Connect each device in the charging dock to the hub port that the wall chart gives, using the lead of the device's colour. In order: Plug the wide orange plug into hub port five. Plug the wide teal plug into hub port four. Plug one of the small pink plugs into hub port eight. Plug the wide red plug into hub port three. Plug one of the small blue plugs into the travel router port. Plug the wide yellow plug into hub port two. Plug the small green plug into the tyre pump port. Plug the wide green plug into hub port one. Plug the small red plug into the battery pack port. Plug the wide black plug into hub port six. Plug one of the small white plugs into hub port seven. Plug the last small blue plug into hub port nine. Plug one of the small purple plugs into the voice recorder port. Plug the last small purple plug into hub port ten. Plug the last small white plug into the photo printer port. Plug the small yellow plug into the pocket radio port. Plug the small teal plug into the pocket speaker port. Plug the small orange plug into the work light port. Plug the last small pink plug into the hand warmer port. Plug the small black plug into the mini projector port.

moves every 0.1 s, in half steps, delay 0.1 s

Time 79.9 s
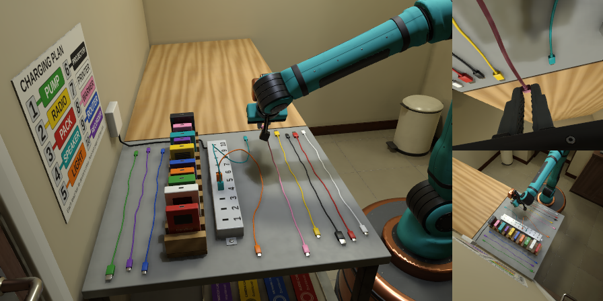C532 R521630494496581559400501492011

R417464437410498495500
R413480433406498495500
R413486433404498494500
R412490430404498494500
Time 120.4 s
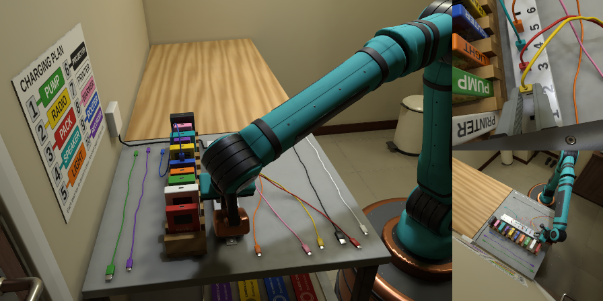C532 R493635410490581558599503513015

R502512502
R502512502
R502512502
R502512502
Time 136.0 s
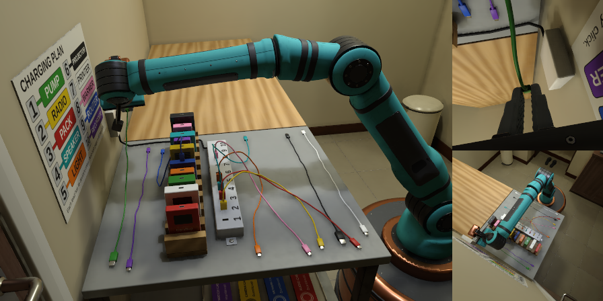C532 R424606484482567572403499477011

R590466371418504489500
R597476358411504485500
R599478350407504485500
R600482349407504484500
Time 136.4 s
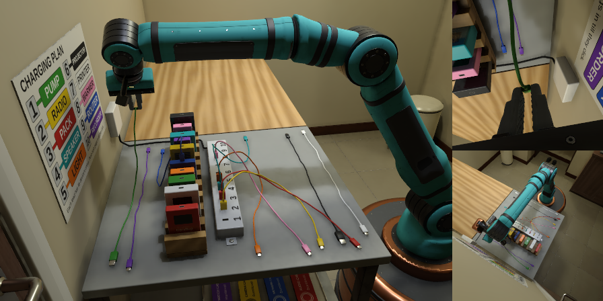C532 R437600464488591539402495480011

R602482349407506483500
R602490350408506482500
R601500351408506480500
R598512356410504479500
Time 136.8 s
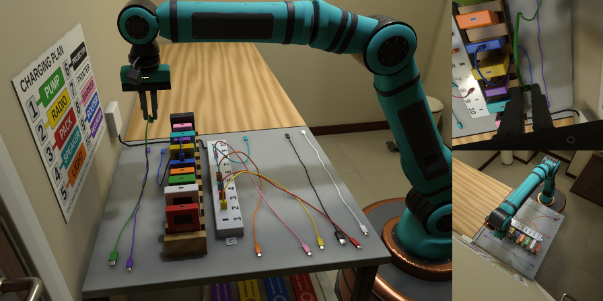C532 R450598444495600498401494484011

R591524366416504481500
R576538389429504484500
R559548417445504487500
R537556448467502492500
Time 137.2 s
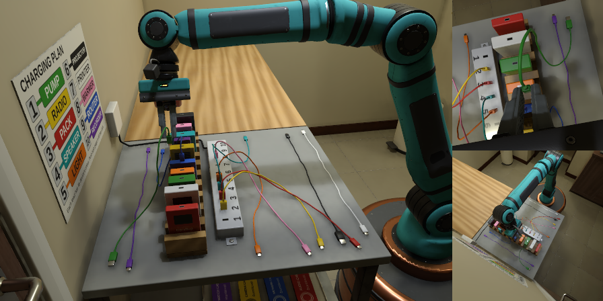C532 R466602421504587451401498488011

R521556472481502494500
R509546489
R504534496
R502518500500500500500
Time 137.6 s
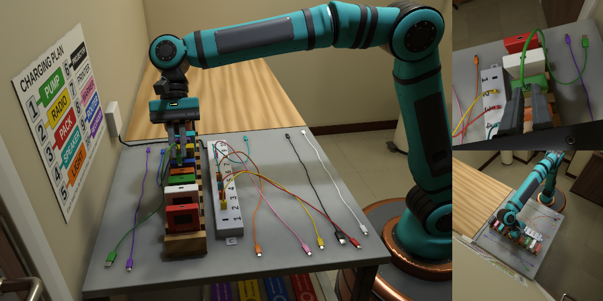C532 R469610416507581442401500489011

hold
hold
hold
hold
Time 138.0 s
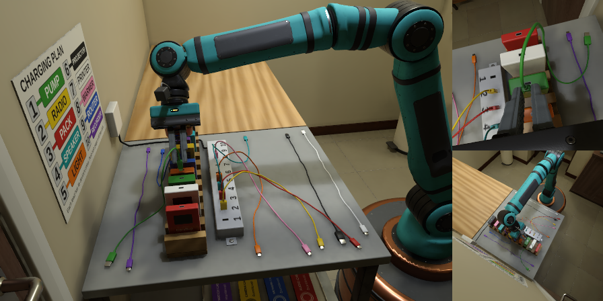C532 R469613416507581442401500489011

R502498498
R503498492
R505500489
R506502487
R504502486
R504502486
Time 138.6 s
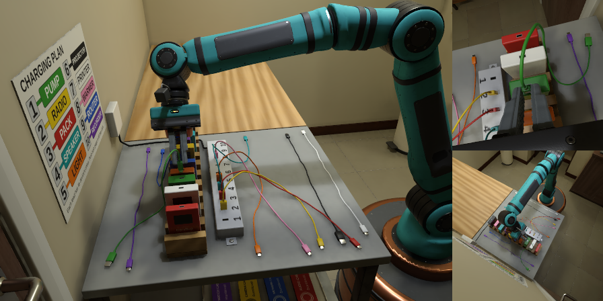C532 R469613415507581442401500489011

R503504488
R503506492
R502510496
R502512498
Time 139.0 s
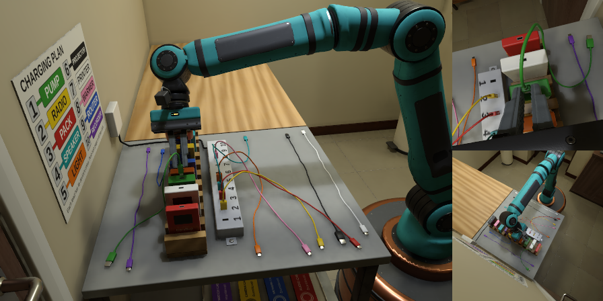C532 R470614413507581442401500489011

R502514498
R502514498
R502514498
R502518498
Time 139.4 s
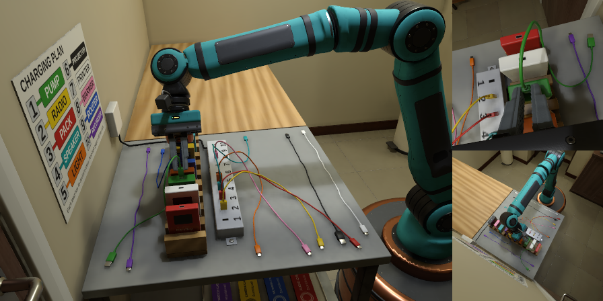C532 R470616413506581441401500489011

R502520498500500500500
hold
R502518498
R502506498
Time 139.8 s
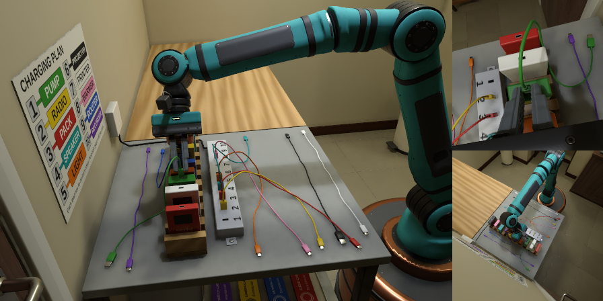C532 R470617413506580441401500489011

R502500498
hold
hold
R502498500
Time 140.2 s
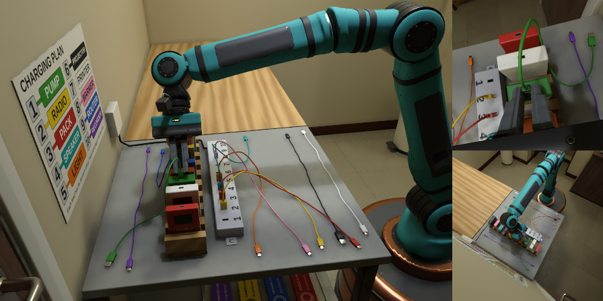C532 R470617413506581441401500489011

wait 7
R502498500500500500511
hold
hold
hold
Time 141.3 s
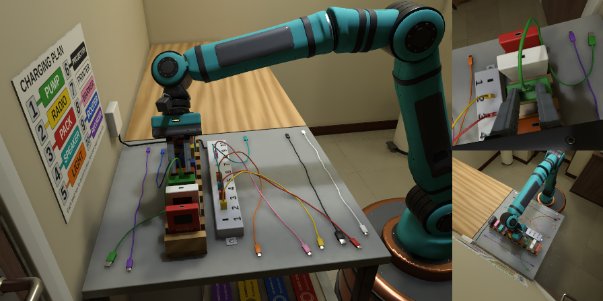C532 R470617413506581442401500489022

hold
R502494502
R501488506
R500470516
R499450526
R501430530499494506500
R501420528497486512500
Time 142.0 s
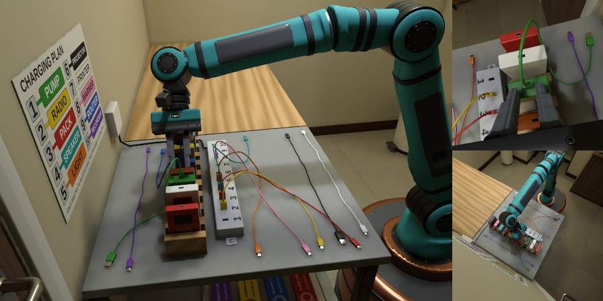C532 R469613415506581441401500489022

R504422517493472523500
R508432503491458535500
R510448489488444547500
R510460482488436555500
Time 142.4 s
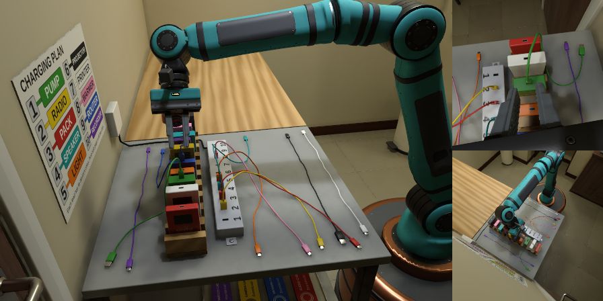C532 R470602418505580440404487475022

R509470478487432561500
R506474476486430564500
R502476476487430566500
R497476476486430566500
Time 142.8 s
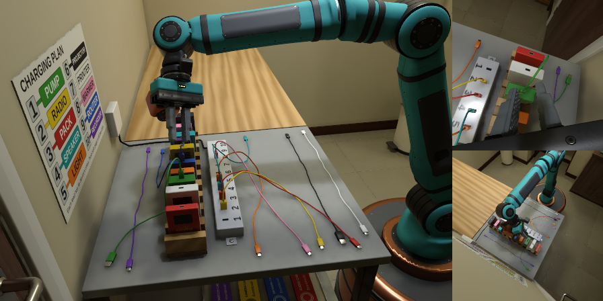C532 R471597415503577436429457445022

R491476477489432567500
R486476475489434569500
R479476476489434570500
R472480474489434570500
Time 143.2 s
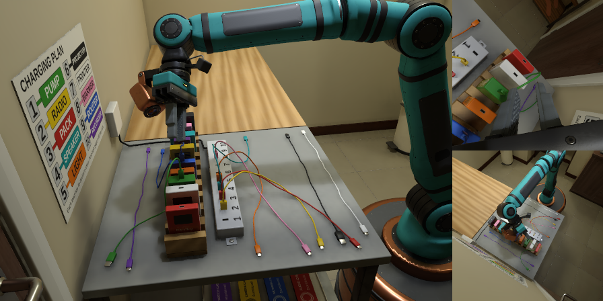C532 R469594411501574432467436430022

R465484473489436570500
R459490472492436571500
R452494471491438574500
R445502472493438575500
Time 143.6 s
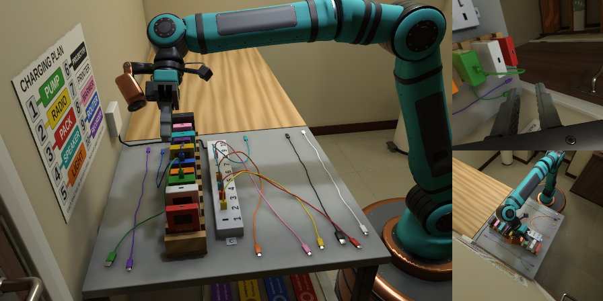C532 R463591407498569428524430432022

R439512470493438574500
R434522469494440576500
R428538468494440577500
R424552467494442578500
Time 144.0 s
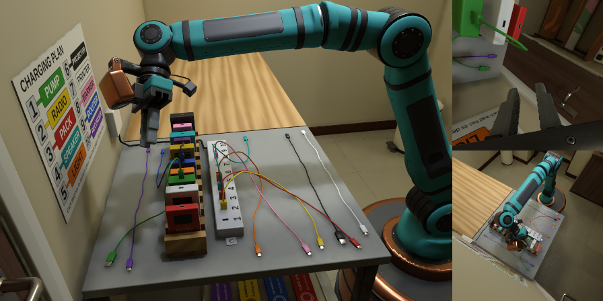C532 R453594402496565425569448451022

R421570469494444577500
R423588469496448573500
R433596474496456563500
R447596480498466551500
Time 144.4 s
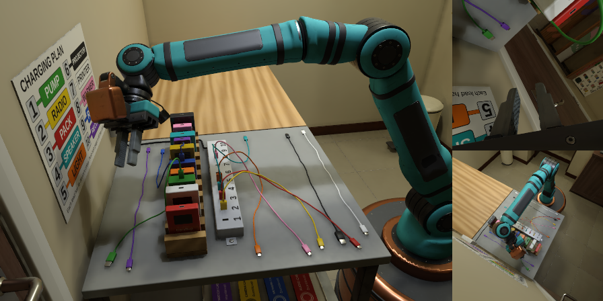C532 R441605397493561421595481477022

R465580487499478535500
R481558493499488520500
R494534497
R500516500
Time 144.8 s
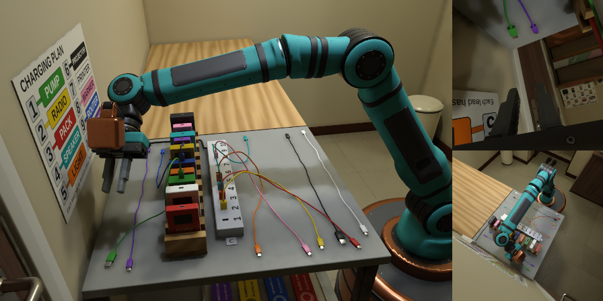C532 R435618395492559420599500490022

hold
hold
hold
R500506496500500500503
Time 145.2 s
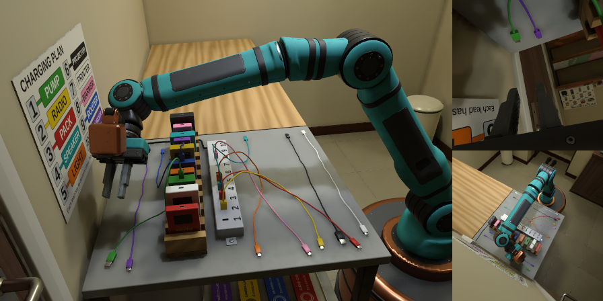C532 R435619395492559419599500490022

R497516490502502500500
R494534482502506500500
R491552475504508500500
R491570471504510500500
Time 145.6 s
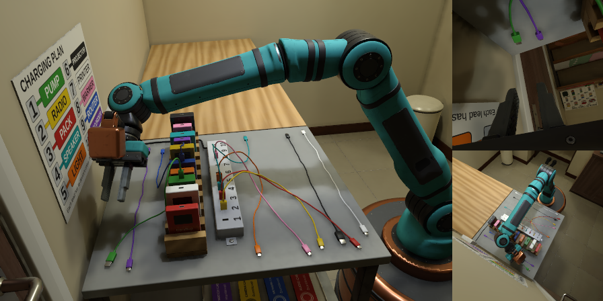C532 R434622393491559420599500488025

R490582471506510499500
R493580479
R496568486
R499550494
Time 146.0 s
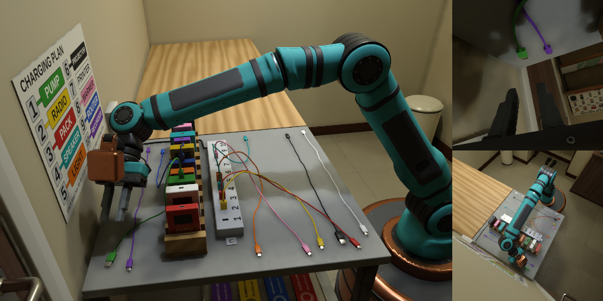C532 R432635389487561422599500484025

R502532498
R502516500
R502506502
hold
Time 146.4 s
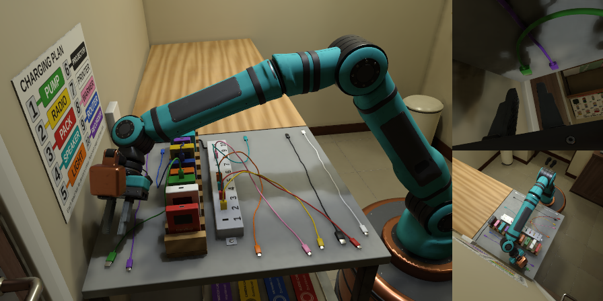C532 R432641388487561422599500484025

hold
hold
R501502494
R499508484500502500500
R497518470
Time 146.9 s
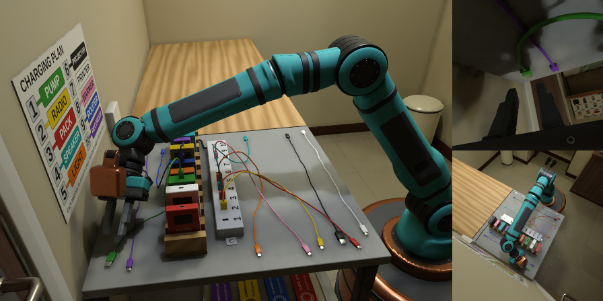C532 R432641388487562422599500483025

R495528460
R497534462
R497536470
R499528484
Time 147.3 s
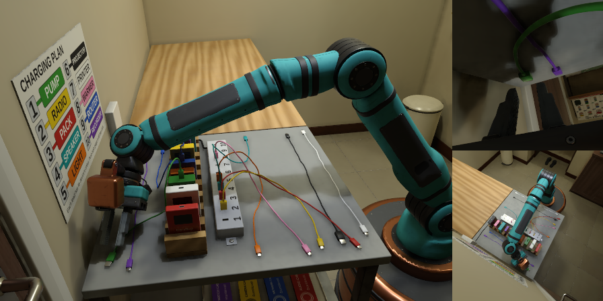C532 R431646382487562422598500483025

R501520492
hold
hold
hold
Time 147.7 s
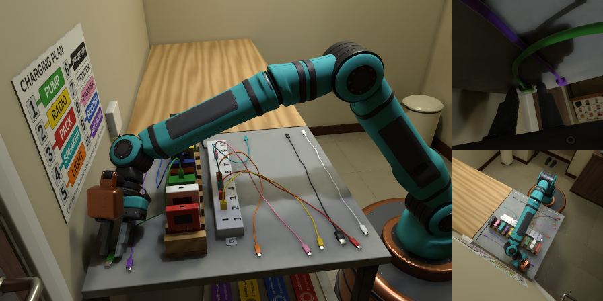C532 R431649381486562422598500483025

R502498502500500500475
hold
hold
hold
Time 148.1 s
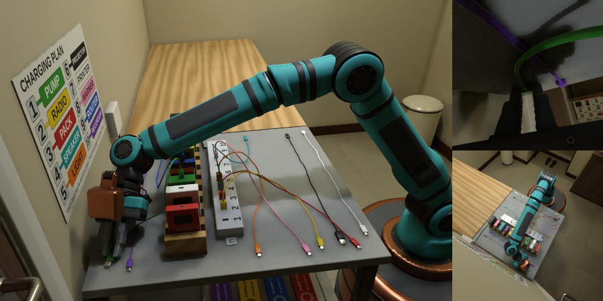C532 R431649381486562422598500483015

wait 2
R502490500
R502480500
R504456501
R509430503504500501500
R521404506514500501500
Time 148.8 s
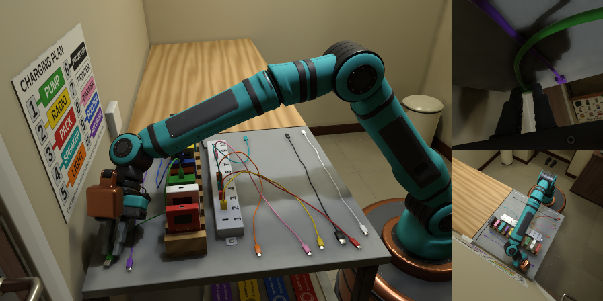C532 R431646381486562422598500483015

R541388511529498503500
R566384517547498504500
R587386523562496505500
R605398531576494504500
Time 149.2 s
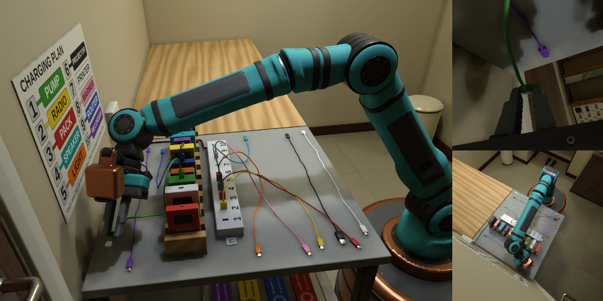C532 R438630382486573433599504484015

R615412536583492503500
R621430539589490501500
R624444541591490499500
R627454544592490497500
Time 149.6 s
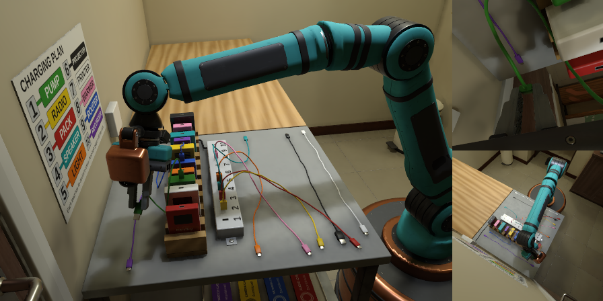C532 R455617388487594469599511492015

R627460543594490496500
R628468545594490494500
R627478542594490493500
R619494540588490491500
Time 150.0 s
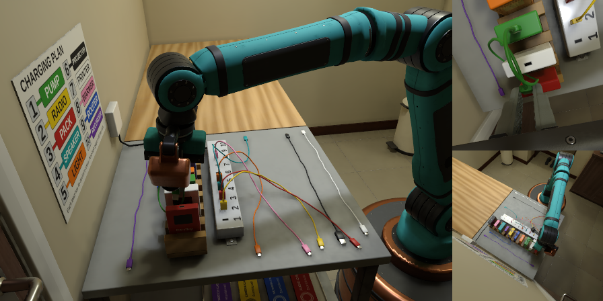C532 R474612394489598516599511503015

R609514535578492491500
R588542526563494492500
R566568520547496492500
R539590512529498495500
